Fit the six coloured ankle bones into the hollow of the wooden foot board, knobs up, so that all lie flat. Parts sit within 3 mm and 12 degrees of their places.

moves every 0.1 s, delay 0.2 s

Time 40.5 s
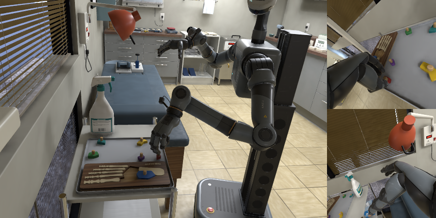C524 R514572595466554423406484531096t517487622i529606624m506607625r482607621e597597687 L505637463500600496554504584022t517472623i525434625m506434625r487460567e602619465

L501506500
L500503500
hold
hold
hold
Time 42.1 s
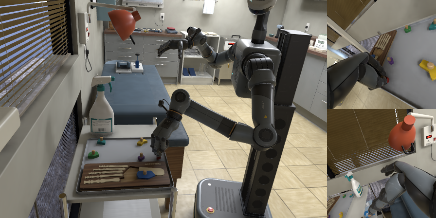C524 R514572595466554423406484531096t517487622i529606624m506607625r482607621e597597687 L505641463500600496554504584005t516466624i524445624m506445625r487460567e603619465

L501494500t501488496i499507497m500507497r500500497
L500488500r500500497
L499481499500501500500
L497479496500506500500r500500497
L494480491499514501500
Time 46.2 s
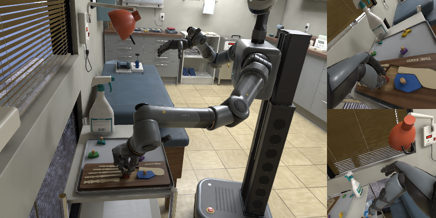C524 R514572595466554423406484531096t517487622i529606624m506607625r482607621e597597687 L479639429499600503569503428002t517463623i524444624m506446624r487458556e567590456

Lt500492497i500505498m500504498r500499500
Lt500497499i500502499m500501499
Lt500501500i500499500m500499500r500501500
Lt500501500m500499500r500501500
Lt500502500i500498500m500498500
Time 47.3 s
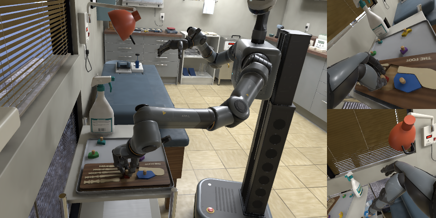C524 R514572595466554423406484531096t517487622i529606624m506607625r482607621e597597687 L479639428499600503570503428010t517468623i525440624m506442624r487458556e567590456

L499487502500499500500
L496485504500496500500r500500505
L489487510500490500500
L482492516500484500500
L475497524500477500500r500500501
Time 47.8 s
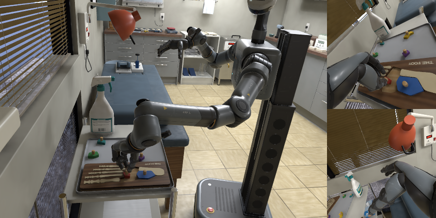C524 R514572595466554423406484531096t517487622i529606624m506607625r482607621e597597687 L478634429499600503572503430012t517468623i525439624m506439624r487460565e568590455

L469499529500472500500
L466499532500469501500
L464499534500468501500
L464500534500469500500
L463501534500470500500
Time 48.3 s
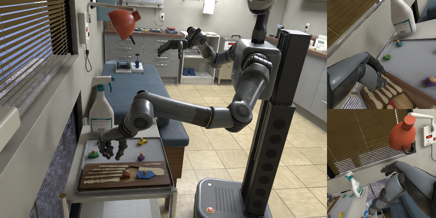C524 R514571595466554423406484531096t517487622i529606624m506607625r482607621e596597687 L465632440499600501593501463013t517468623i525439624m506439624r487460567e570596457

L467504529500473501500
L474507524499477501500
L483507516499484500500
L489506510499491500500
L495504505500496500500
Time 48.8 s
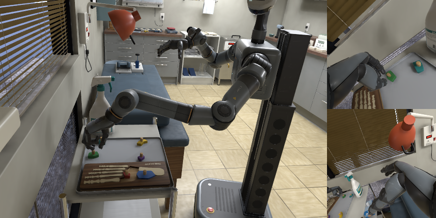C524 R513572595466554423406484531096t517487622i529606624m506607625r482607621e597597687 L445634456498600499598502521012t517468623i525439624m506439624r487460567e558600468

hold
hold
L501501498499500501500t500504500i500496500m500496500
L501504497t500505500i500495500m500495500
L501506497
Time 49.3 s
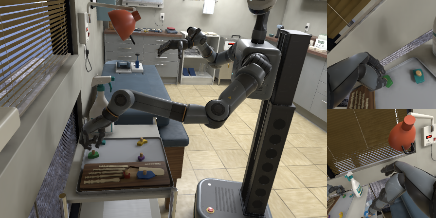C524 R514572595466554423406484531096t517487622i529606624m506607625r482607621e597597687 L442636459499600499596502529012t517468623i525439624m506439624r487460567e555600471

L501508498m500498501
L501508499500500501500
L500507500
L500504500
L500502500
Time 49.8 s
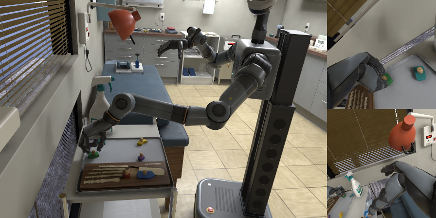C524 R514572595466554423406484531096t517487622i529606624m506607625r482607621e597597687 L443639458497600498596503529022t516472623i525434624m506434625r487460567e557602471

hold
hold
hold
Lt500496501i500503501m500506500
hold
Lt500495500i500504500m500506499
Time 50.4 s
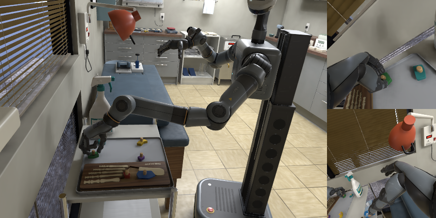C524 R514572595466554423406484531096t517487622i529606624m506607625r482607621e597597687 L442640458497600498596504529022t516472623i525434624m506434625r487460567e557602471

Lt500494500i499507500m500506500
Lt500494500m500506500
Lt500495500i499506500
Lt500494500i499507500m500506500
Lt501497499i500503499m500502499
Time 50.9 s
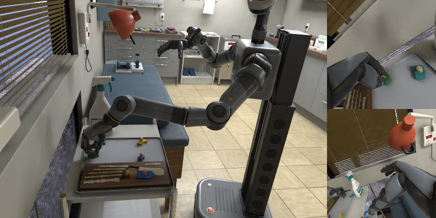C524 R514572595466554423406484531096t517487622i529606624m506607625r482607621e597597687 L442640458497600498596504529006t516465624i525442625m506444625r487460567e557602471

Lt501492497i500505498m500503498r500500498
Lt502486495i500506497m500505497r500500497
L500499500t502485495i499507497m500505497
L500494500i499509497m500506497r500500497
L501487500r500500497
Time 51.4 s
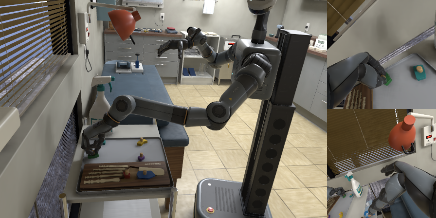C524 R514572595466554423406484531096t517487622i529606624m506607625r482607621e597597687 L442640458497600498596504529002t517463624i524443625m506446624r487460564e557602471

L502480499m500505498
L507478496500503500500r500500497
L516480491499507500500
L526486485500510500500e525496474
L535492480500514501500r500499497e535497470
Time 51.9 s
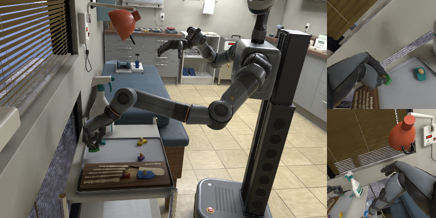C524 R513572595466554423406484531096t517487622i529606624m506607625r482607621e597597687 L444633457497600498596504528001t517462624i524443625m506447624r487460561e558600469

L541497476501517501500
L545500475501518500500
L545500475500518500500
L544500475500518501500m500504498r500498499
L539501477501517500500
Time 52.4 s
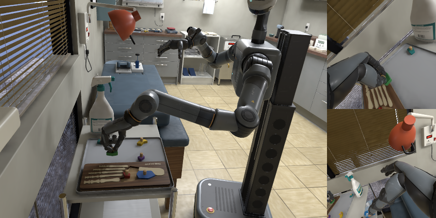C524 R514571595466554423406484531096t517487622i529606624m506607625r482607621e596597687 L466629446495600499600505498001t517462624i524443625m506447624r487459557e577599455

L532504481501514500500
L522508487500509500500
L513514493500505499500
L505514497
L501511499
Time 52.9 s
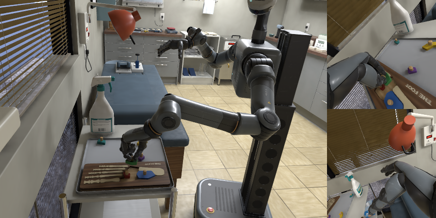C524 R514571595466554423406484531096t517487622i529606624m506607625r482607621e596597687 L483632438494600501596506473001t517462624i524443625m506447624r486457556e593598450

L500506500
L500502500
hold
hold
L500501500
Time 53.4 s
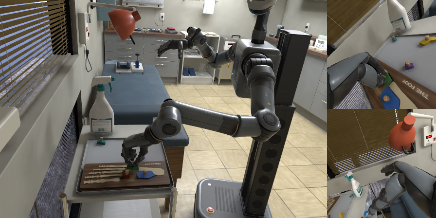C524 R514572595466554423406484531096t517487622i529606624m506607625r482607621e596597687 L483636437495600501596505472001t517462624i524443625m506447624r486457556e594599451

L499501501499499499500
L499501501499499498500
hold
L500502500
L500504500
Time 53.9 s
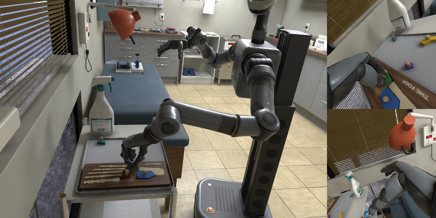C524 R514572595466554423406484531096t517487622i529606624m506607625r482607621e596597687 L483636437497600501596503473001t517462624i524443625m506447624r486457556e593599451

L500505500
L500504500
L500503501
L501503502500501500500
hold
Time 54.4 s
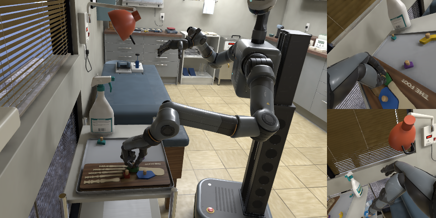C524 R514572595466554423406484531096t517487622i529606624m506607625r482607621e596597687 L483638437497600501596503473001t517462624i524443625m506447624r486457556e593600451

L501502501
L500503500t501487496i499510496m500503499
L500503500
hold
hold
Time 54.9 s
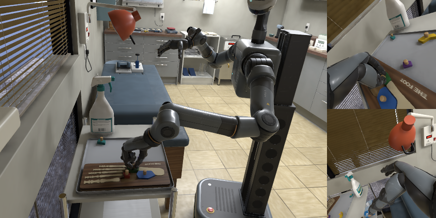C524 R514571595466554423406484531096t517487622i529606624m506607625r482607621e596597687 L483639438497600501596503472001t516463624i524443625m506447624r486457556e593600451

Lt501493498i500505498m500502499
Lt500501500i500501500m500501500
Li500499500m500499500
Lt500502500i500499500m500498500
Lt500502500i500498500m500497500
Lt500503500i500497500m500496500
Lt500505500i500496499m500492500r500502504
Lt501505500r500501505
Lt501505499i500499499m500496500r500501505
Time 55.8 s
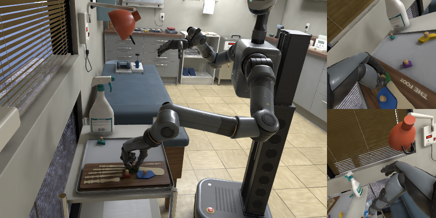C524 R514572595466554423406484531096t517487622i529606624m506607625r482607621e596597687 L483640438497600501596503472007t516465624i525440625m506444624r486457556e593600451

Lt501501500r500501506
L500498500m500501500
L500494500t500498500r500501504
L501488502500498500500t500498500
L502482504500495500500r500501502
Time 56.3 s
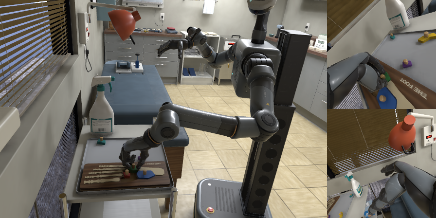C524 R514572595466554423406484531096t517487622i529606624m506607625r482607621e596597687 L483640438497600501596503472016t517470623i525438624m506438624r487459564e593600451

L503483509500488500500
L505488517500478500500
L507495524500469499500
L508499530501463499500
L508502531501462500500
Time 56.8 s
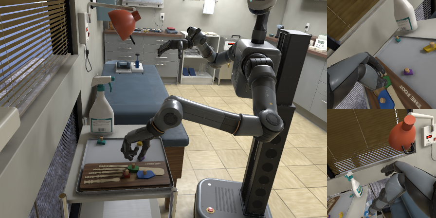C524 R514572595466554423406484531096t517487622i529606624m506607625r482607621e596597687 L484633442497600499600503491013t517468623i525438624m506439624r487460567e597600450

L507505529500464500500
L505507522500471499500
L503508514500481499500
L502507508500490499500
hold
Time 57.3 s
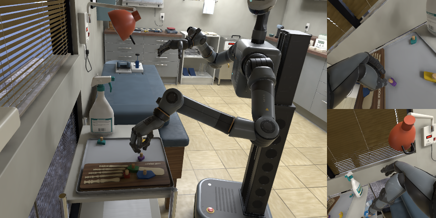C524 R514572595466554423406484531096t517487622i529606624m506607625r482607621e596597687 L488634457498600497584504554013t517468623i525438624m506439624r487460567e597609456

hold
hold
L500502500t500505500i500496500m500495500
L500505500
L500508500t500504500
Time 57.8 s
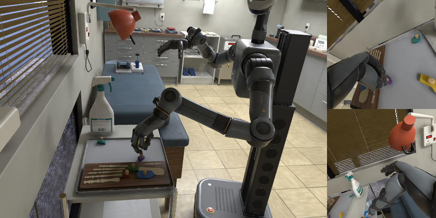C524 R514572595466554423406484531096t517487622i529606624m506607625r482607621e596597687 L488635459499600496579503561013t517468623i525438624m506439624r487460567e596610458

L500509499
L500509500
L500508500
L500505500
L500503500
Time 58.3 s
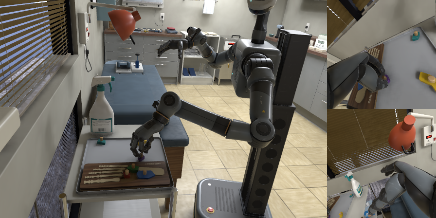C524 R514572595466554423406484531096t517487622i529606624m506607625r482607621e596597687 L488640459499600496579503561022t517472623i525434624m506434624r487460567e596611458

hold
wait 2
Lt500495500i500503500m500505500
hold
Li500503500
Lt500496500i500504500m500505500
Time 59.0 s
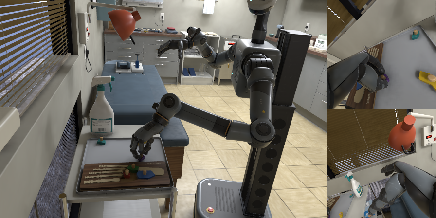C524 R514572595466554423406484531096t517487622i529606624m506607625r482607621e596597687 L488641458499600496579503561021t517472623i525435624m506434624r487460567e596612459

Lt500496500m500505500
Li500504500m500505500
Lt500496500i500504500m500505500
Lt500496500i500504500m500505500
Lt500501500i500504500m500505500
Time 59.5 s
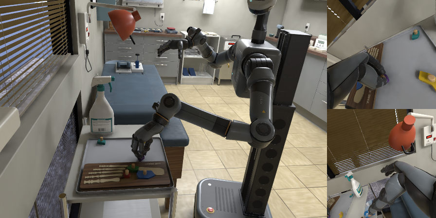C524 R514572595466554423406484531096t517487622i529606624m506607625r482607621e596597687 L488641458499600496579503561008t517465624i525440624m506442625r487460567e597612459

Lt500497499i500501500m500501499
Lt501491497i500502499m500502498r500499498
Lt501485495i500503498m500503497r500500497
L500497500i500505498m500505497
L500493500i499507498r500500497
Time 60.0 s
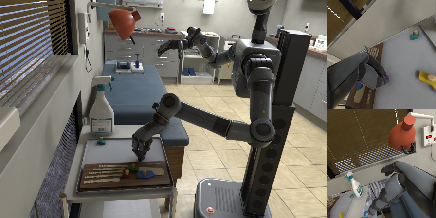C524 R514572595466554423406484531096t517487622i529606624m506607625r482607621e596597687 L488641458499600496579503561005t517465624i524443625m506446625r487460567e596612459

L500486500500501500500m500505498r500500497
L500479498500503500500i499508497r500500497
L499476494500508501500r500500497
L496479487500516501500
L493486480500526501500r500500497
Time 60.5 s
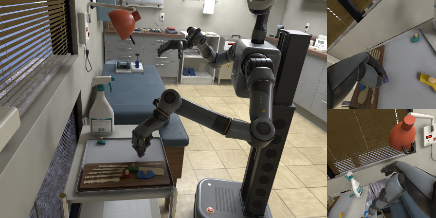C524 R514572595466554423406484531096t517487622i529606624m506607625r482607621e596597687 L488635458499600497581503559001t517462623i525442625m506447624r487460562e596610458

L491494473500535501500
L490499469500540501500
L488500467500542502500r500499499
L488500469500540502500
L488502473500535502500e469487500
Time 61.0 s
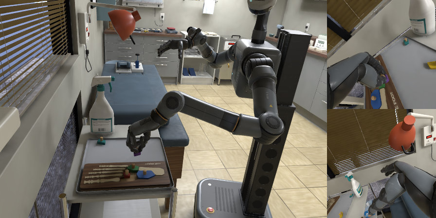C524 R514571595466554423406484531096t517487622i529606624m506607625r482607621e596597687 L485629447497600499599503510001t517462623i524442624m506447624r487460558e598601451

L491504479501528502500m500503499r500499499
L494506487501519501500
L497504493500510501500
L499502497
hold
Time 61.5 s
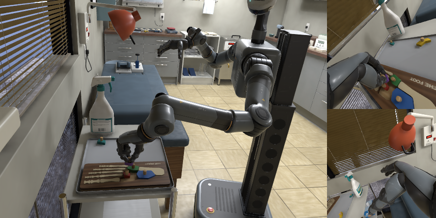C524 R513572595466554423406484531096t517487622i529606624m506607625r482607621e596597687 L480631434496600504589506455001t517462623i524442624m506447624r487459557e584594450

hold
hold
L501502500499496500500
L501504500499492501500
L501506499500492501500
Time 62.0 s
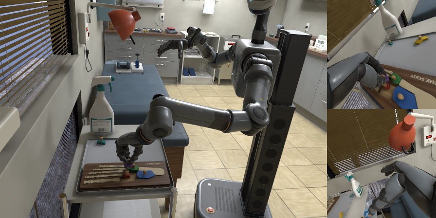C524 R514572595466554423406484531096t517487622i529606624m506607625r482607621e596597687 L480632433495600504587506451001t517462623i524442624m506447624r487458557e583594451

L501508499500495501500
L501509500
L500508501500499500500
L500506500
L500505500
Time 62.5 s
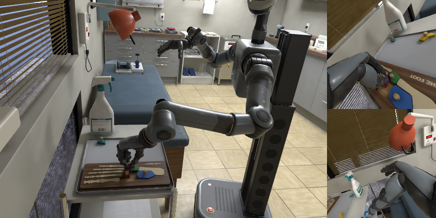C524 R514572595466554423406484531096t517487622i529606624m506607625r482607621e596597687 L480635433494600502591507459001t517462623i524442624m506447624r487458557e587597451

L500505500
L500507500
L499504499
L499502500
L499501501
